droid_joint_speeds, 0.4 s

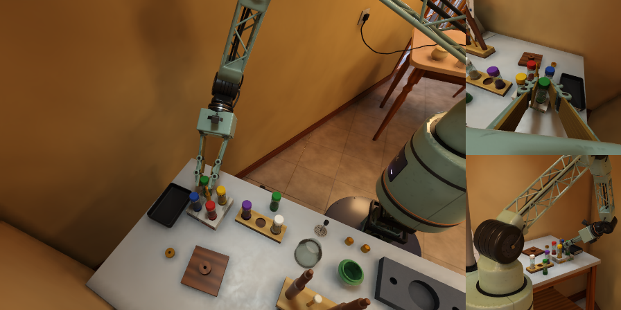R joints -11 58 104 76 57 21, 719 417 114, -18 79 -58, 97 23 0, 29. Torso joints 152. Camera 416 755 771, 32 -56 -76, -88 -47 -2

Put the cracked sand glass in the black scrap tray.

[-0.06, -0.30, 0.18, 0.34, -0.14, 0.20, 1.00, 0.000]
